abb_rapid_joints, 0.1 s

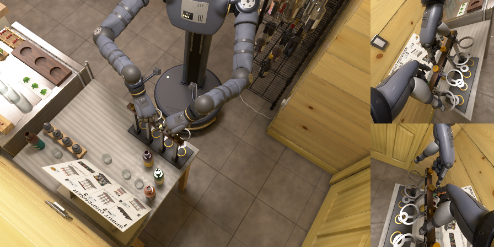R joints 74 25 -60 82 68 -72 5, 638 -50 285, 1 1 -100, 71 71 2, 72, tips 15 -12 123, 20 105 124, 6 43 74, -10 40 66, -21 39 60. L joints 68 13 -35 66 63 -87 -28, 664 65 297, 0 0 -100, -48 88 0, 72, tips 15 12 123, 15 -105 124, 6 -44 74, -10 -40 66, -21 -39 60. Torso joints 739. Base. Camera 1161 193 1463, -41 -7 -91, -26 96 4
T_ROB_R: MoveAbsJ [73.5,25.1,-60.2,82.3,67.9,-71.7,4.9], vmax, fine, tool0;
T_ROB_R: g_MoveTo 71.6;
T_ROB_R: Set_thumb [15.3,-12.3,123.0];
T_ROB_R: Set_index [20.0,105.1,124.3];
T_ROB_R: Set_middle [5.9,43.5,74.4];
T_ROB_R: Set_ring [-9.6,40.3,66.0];
T_ROB_R: Set_little [-21.1,38.8,59.9];
T_ROB_L: MoveAbsJ [67.8,12.7,-35.1,65.7,62.6,-87.4,-27.8], vmax, fine, tool0;
T_ROB_L: g_MoveTo 71.9;
T_ROB_L: Set_thumb [15.1,12.3,123.0];
T_ROB_L: Set_index [14.9,-105.5,123.7];
T_ROB_L: Set_middle [6.3,-43.7,74.2];
T_ROB_L: Set_ring [-10.0,-40.0,66.3];
T_ROB_L: Set_little [-21.0,-38.7,60.0];
Set_torso [739.1];
Set_base [0.0,0.0,0.0];

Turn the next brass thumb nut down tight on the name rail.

T_ROB_R: MoveAbsJ [74.2,24.2,-60.1,78.5,69.9,-72.1,0.5], vmax, fine, tool0;
T_ROB_R: g_MoveTo 64.4;
T_ROB_R: Set_thumb [15.3,-12.4,123.3];
T_ROB_R: Set_index [25.2,90.7,128.0];
T_ROB_R: Set_middle [5.8,43.7,73.8];
T_ROB_R: Set_ring [-9.7,40.3,66.2];
T_ROB_R: Set_little [-21.6,38.9,59.3];
T_ROB_L: MoveAbsJ [65.9,16.3,-35.2,72.3,64.5,-88.8,-25.1], vmax, fine, tool0;
T_ROB_L: g_MoveTo 71.5;
T_ROB_L: Set_thumb [15.0,12.0,123.1];
T_ROB_L: Set_index [15.0,-106.1,123.8];
T_ROB_L: Set_middle [6.3,-43.8,75.0];
T_ROB_L: Set_ring [-10.1,-40.0,66.2];
T_ROB_L: Set_little [-21.0,-38.5,60.3];
